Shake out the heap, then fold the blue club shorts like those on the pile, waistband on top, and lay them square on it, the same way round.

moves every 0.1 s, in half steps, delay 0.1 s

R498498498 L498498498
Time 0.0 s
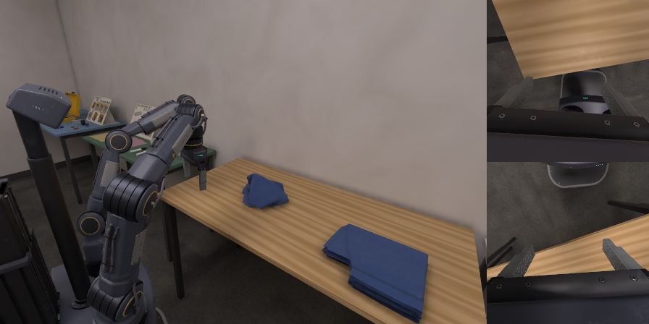C522 R460596436500600500441500581110e438569368 L439599515500600500559500419110e377573480

R498496498 L498496498
R498488498e500490500 L498488498e502490500
R498478500e500476500 L498476500e500476500
R498466500e500464500 L498466500e500464500
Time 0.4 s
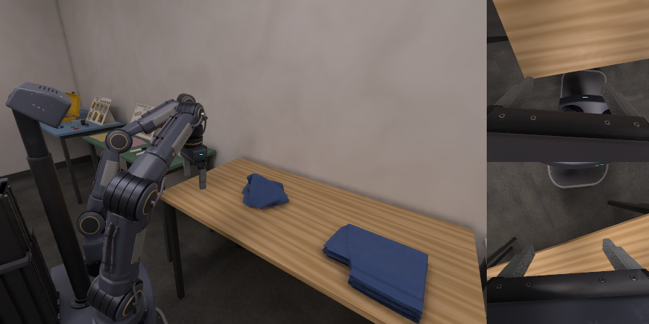C522 R460593436500600500441500581110e438567368 L439597515500600500559500419110e377571480

R498456498e500458502 L498456500e502460502
R498448498e502458504 L498448498e506460500
R498446498e502458506 L500446498e508458494
R500448500e502456504 L500448498e506456492
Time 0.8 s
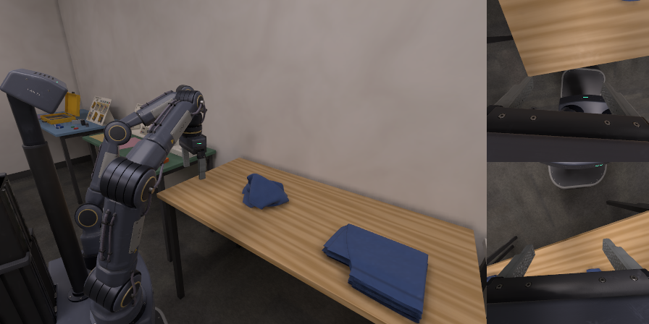C522 R460583436500600500441500581110e438558369 L439586515500600500559500419110e378562480

R498454500e500456502 L498454498e500456498
R498456498e500454500 L498454498e498456502
R498456498e500456500 L498456500e500456504
R498452498e500456502 L498452500e502456498
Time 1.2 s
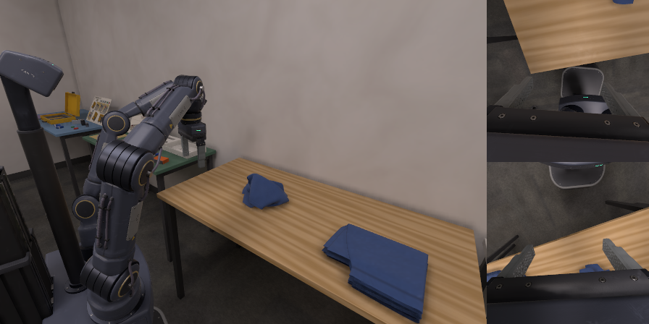C522 R460573436500600500441500581110e438548369 L439577515500600500559500419110e378553480

R498450500e500454502 L498450498e502454498
R498454498e500454502 L498452498e500456500
R498454498e500456502 L498452498e500456500
R498454498e500456500 L498454498e500456502
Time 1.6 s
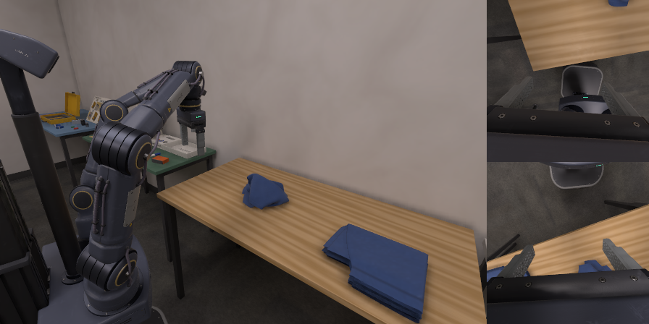C522 R460563436500600500441500581110e438538369 L439567515500600500559500419110e378543479

R498454498e502456502 L498454498e500456502
R498454500e502456502 L498452500e502456500
R498452500e500454502 L500450498e502454500
R498454498e500454502 L498452498e502456502
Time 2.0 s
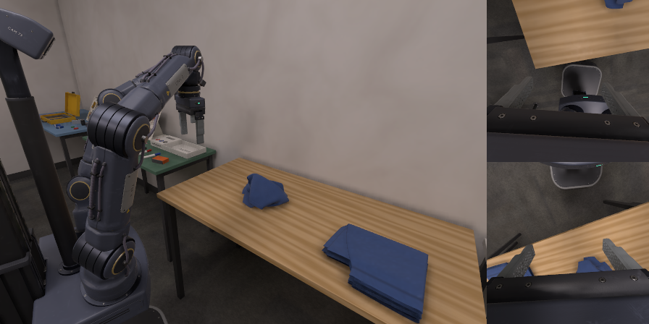C522 R460554436500600500441500581110e438529369 L439557515500600500559500419110e378533479

R498456498e500454498 L498456500e498456508
R498464498e498454496 L498464500e494456506
R498476498e498466496 L498476498e494466502
R498486498 L498486498e498482500
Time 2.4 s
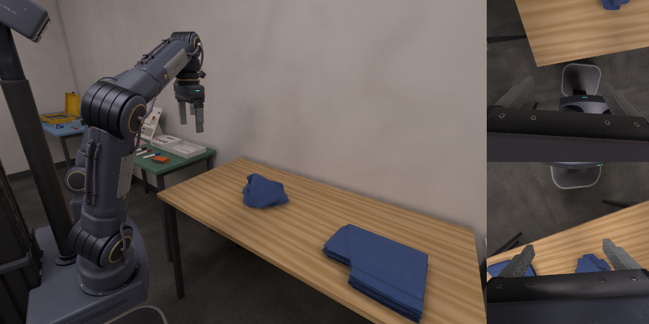C522 R460546436500600500441500581110e438520368 L439550515500600500559500419110e377524480

Le502498500
hold
L498498498
hold
hold
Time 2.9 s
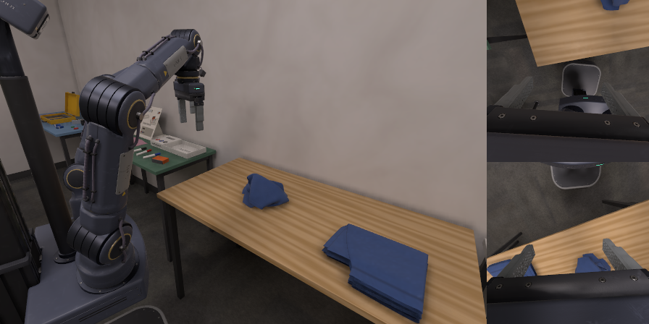C522 R460546436500600500441500581110e438519368 L439549515500600500559500419110e377523480

B504497503
B512491510
B522483518
B533475526
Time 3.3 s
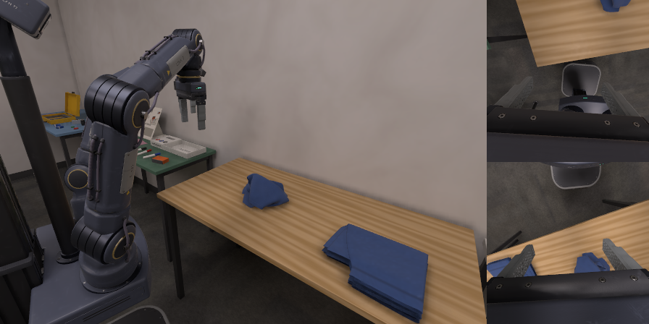C522 R464546438500600500439500579110e445519370 L441549517500600500561500421110e381523480

B542469533
B549465538
B552463541
B552463542
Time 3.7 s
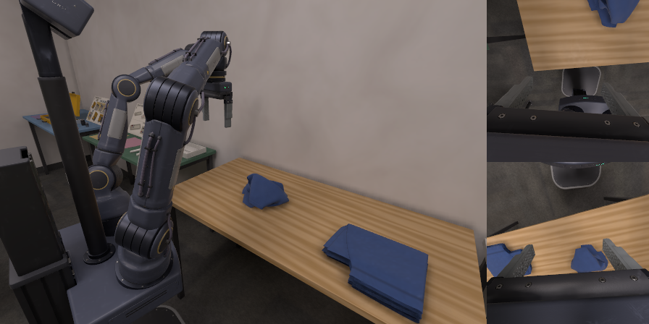C522 R485546448500600500431500572110e472519378 L454549524500600500569500428110e397523481

B550464540
B546467536
B540472531
B531478525
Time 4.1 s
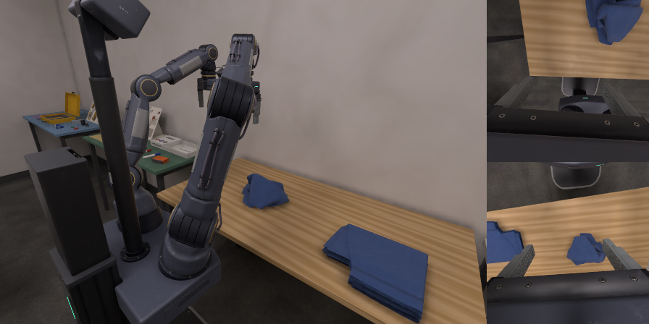C522 R504546461500600500423500564110e498519390 L465549533500600500576500435110e412523484

B520485516
B509492508
hold
hold
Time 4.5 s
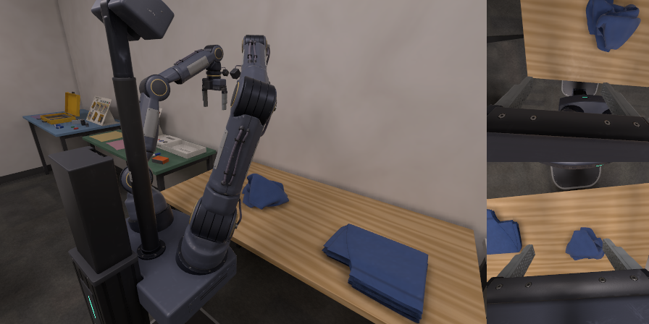C522 R508546464500600500422500562110e505519393 L467549535500600500578500438110e416523485

hold
hold
hold
hold
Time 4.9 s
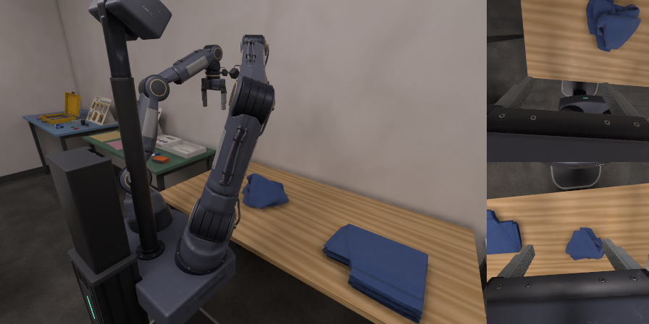C522 R508546465500600500422500562110e505519393 L467549536500600500578500438110e416523485

hold
R498496498 L498496498
R500484498e500484502 L500484498e502486502
R498466498e500466502 L500466498e502468502
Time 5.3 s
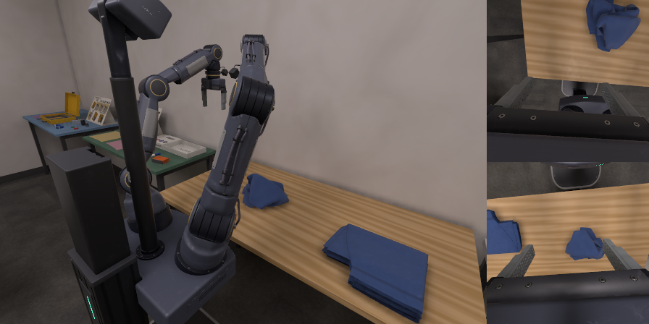C522 R508544464500600500422500562110e505518393 L467548535500600500578500438110e416523485

R498452498e500456504 L498452498e504458502
R498448498e500458506 L498448498e508458498
R498450498e500458506 L498448498e508458496
R498456498e502456500 L500456498e500456502
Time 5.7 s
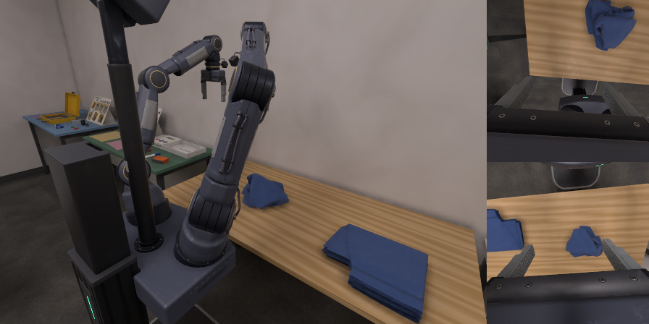C522 R508534464500600500422500562110e505509394 L466538536500600500578500438110e417514485

R498472498e502460496 L498472498e492460504
hold
L498498498
hold
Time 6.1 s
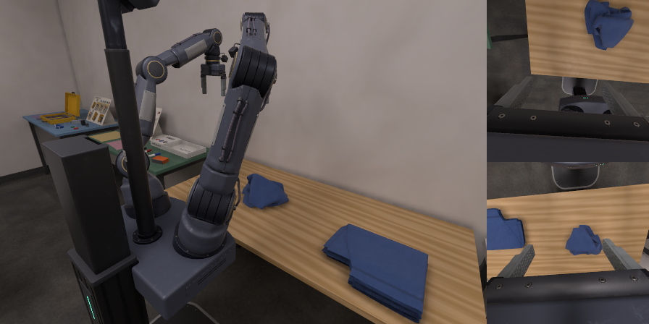C522 R508531464500600500422500562110e505504393 L466534536500600500578500438110e416508485

hold
hold
B504500500
B515500500
B529500500
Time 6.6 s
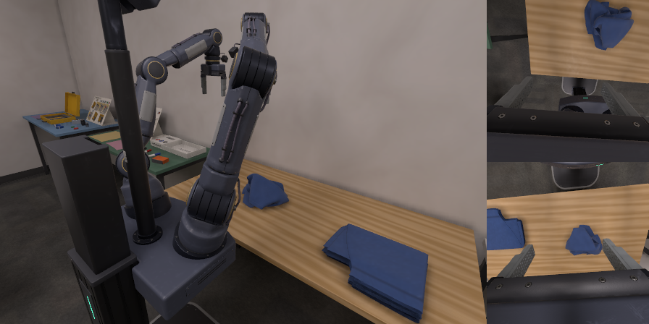C522 R508531465500600500422500562110e507504395 L467534536500600500578500438110e418508487

B538500500
B534500500
B520500500
R492496490
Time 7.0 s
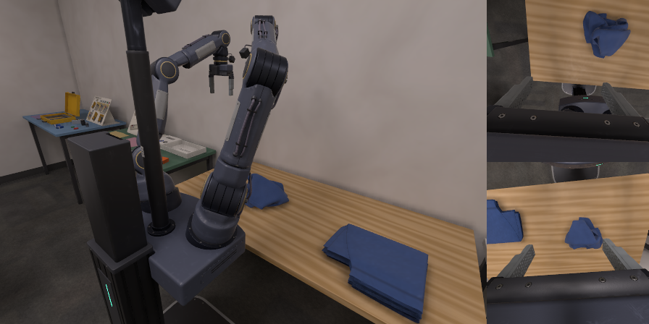C522 R518531478500600499422500562110e515504405 L477535549500600500578500438110e426508497

hold
hold
hold
hold
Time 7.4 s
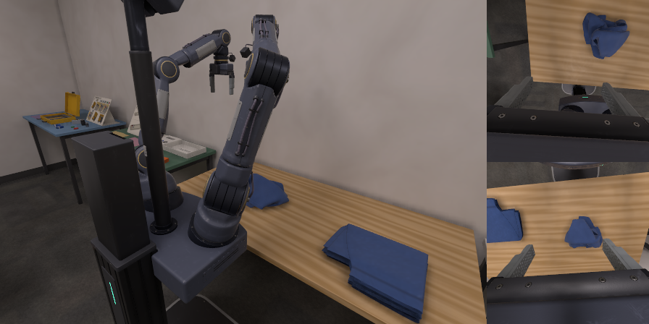C522 R517531476500600500422500562110e514504405 L475534547500600500578500438110e426508497

hold
hold
hold
hold
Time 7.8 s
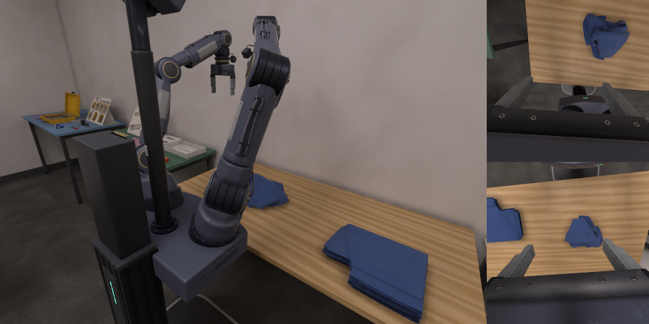C522 R517531476500600500422500562110e515504405 L476534547500600500578500438110e426508497

hold
L510508498
L522520499500500500495
L538534500
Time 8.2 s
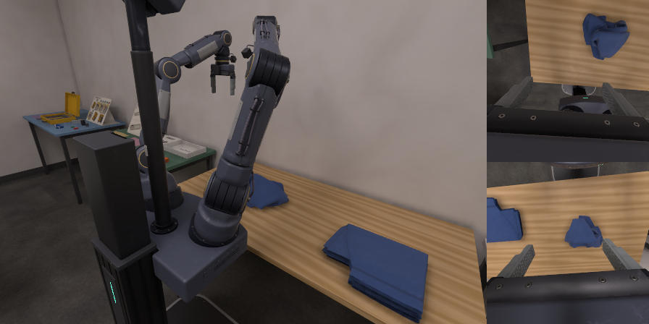C522 R517531476500600500422500562110e515504405 L477536547500600500578500438110e427509497

L548544500502500500491
L560558501502500502500
L570570503502500502486
L574576504
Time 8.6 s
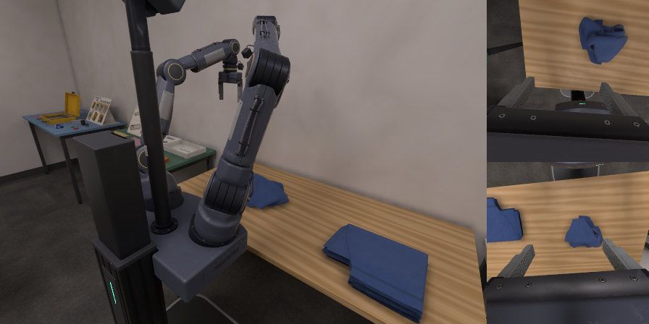C522 R517531476500600500422500562110e515504405 L489546548499600501578501438096e434512499

L568576503502500500496
L564578503502500502500
L562578503502500502495
L560582503
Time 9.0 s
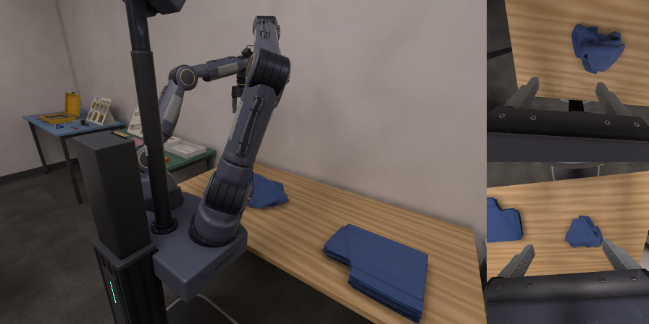C522 R517531476500600500422500562110e515504405 L503563549497600501578503438087e445517502

L556582503502500500495
L554584503
L550584500502500500496
L546586502504500500500
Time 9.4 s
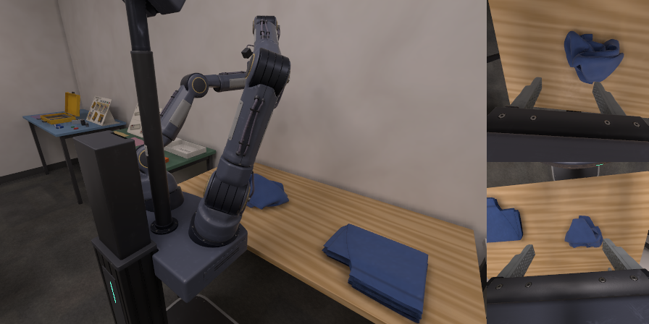C522 R517531476500600500422500562110e515504405 L515581550496600502578504438078e454524504

L542588502504502502495
L538586502
L536586500502500500495
L532590500
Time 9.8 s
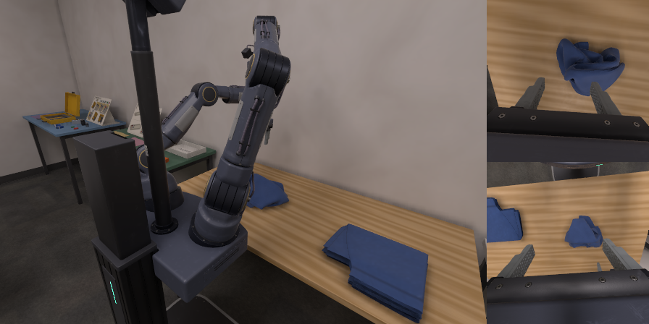C522 R517531476500600500422500562110e515504405 L525599551495600504578507437068e463533506

L530592501500500500496
L526592501
L526596501500500500495
L524598499
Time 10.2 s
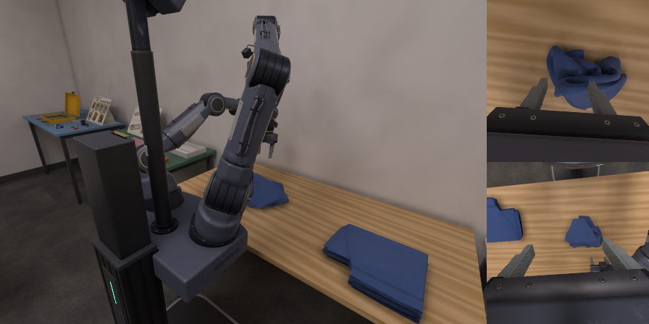C522 R517531476500600500422500562110e515504405 L531619551494600504578507438059e470544508

L520596501502500498496
L514584501
L510570500500500498495
L506554498
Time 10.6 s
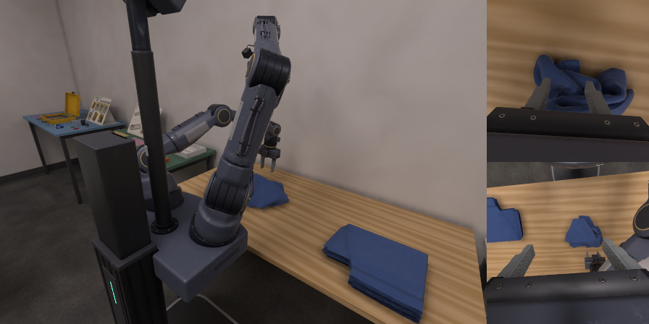C522 R517531476500600500422500562110e515504405 L535639551494600505578507438050e476556510

L504536498
L502518498
hold
hold
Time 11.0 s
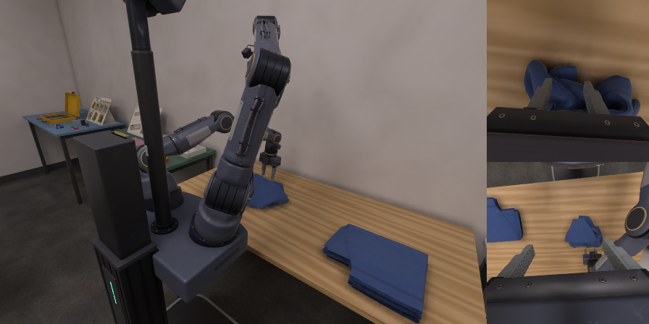C522 R517531476500600500422500562110e515504405 L536646551495600504578507438050e477559510

hold
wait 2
L496496498
hold
hold
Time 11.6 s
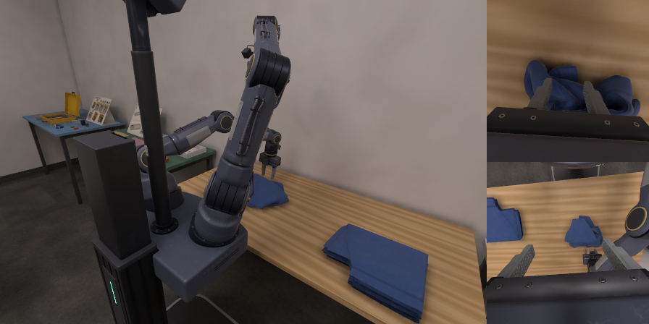C522 R517531476500600500422500562110e515504405 L536645551495600504578507438050e476559510

hold
L500504500500500500496
L502512502
L504520504
L504526504
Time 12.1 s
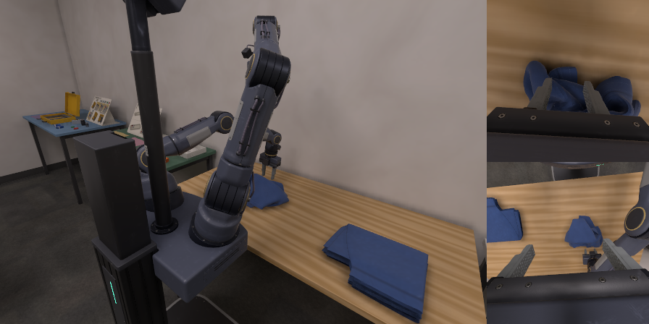C522 R517531476500600500422500562110e515504405 L537647552495600504578507438046e477561511

L504534502
L504538502
L500542498
L496540496
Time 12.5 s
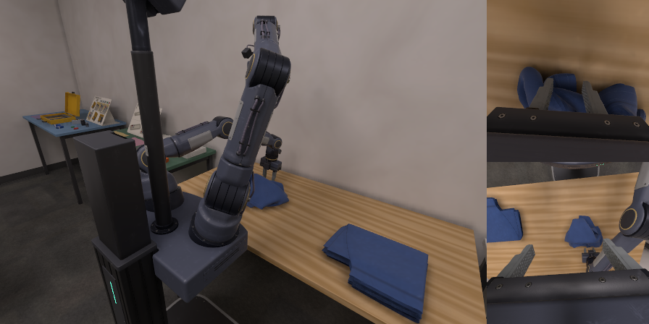C522 R517531476500600500422500562110e515504405 L538655552495600504578507438046e479568511

L492532492
L490526492
L492520492
L494514494
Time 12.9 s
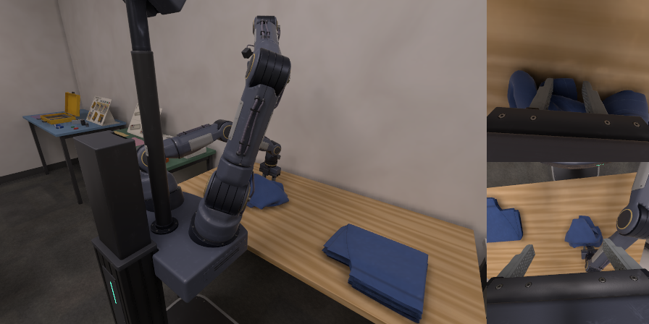C522 R517531476500600500422500562110e515504405 L537662551495600504578507438046e479570511

L496508498
hold
L496504498500500502500
hold
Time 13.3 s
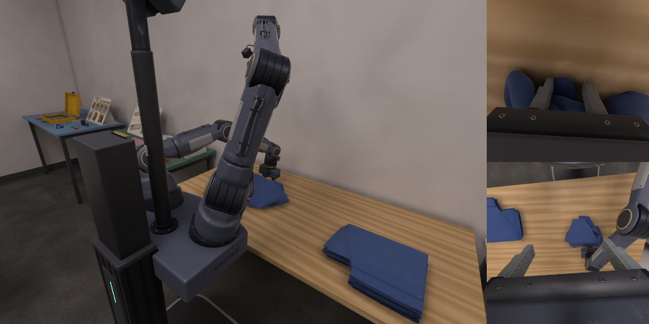C522 R517531476500600500422500562110e515504405 L537663551495600504578507438046e479570511

hold
L496506498500500500494
hold
hold
hold
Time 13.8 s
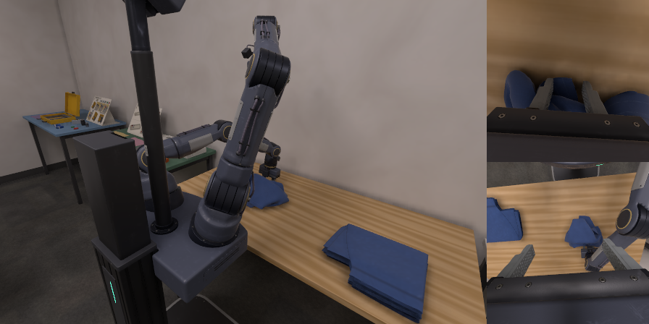C522 R517531476500600500422500562110e515504405 L537663550495600504578507438041e479570511

L496504500500500502494
hold
L496504500500500500490
hold
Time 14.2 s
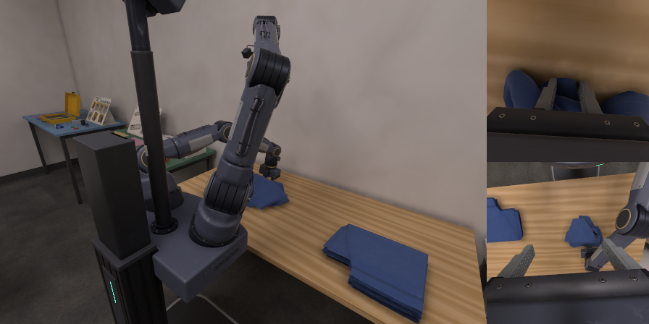C522 R517531476500600500422500562110e515504405 L537663551494600504578507438026e479570511

L498504498500500500496
hold
hold
hold
L498504498500500500492
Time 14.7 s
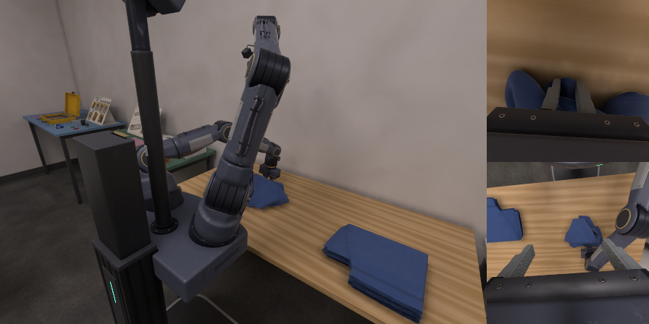C522 R517531476500600500422500562110e515504405 L537663551494600505578508438023e480571511

hold
hold
hold
L498506496498500498493
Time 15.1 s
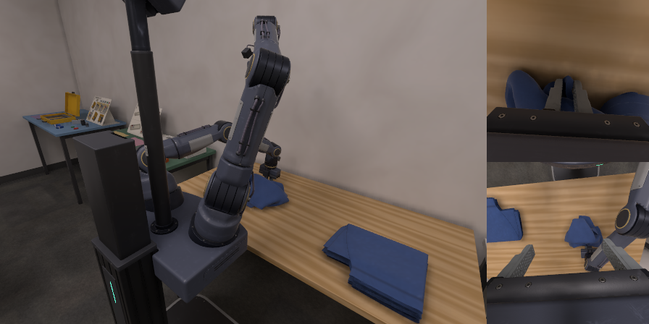C522 R517531476500600500422500562110e515504405 L537662551494600505578508438017e480571511

hold
hold
hold
L498506496500500500495
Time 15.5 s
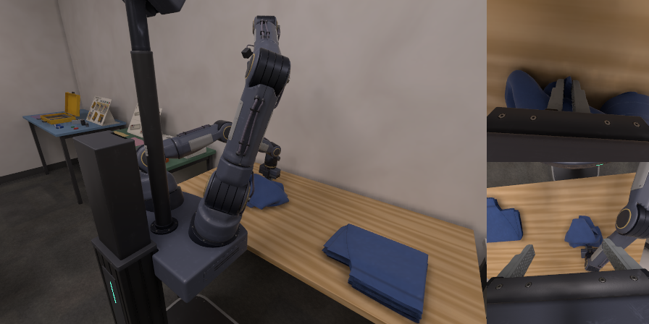C522 R517531476500600500422500562110e515504405 L537662551494600505578508438012e479570511

hold
hold
hold
L498506498498500500495
hold
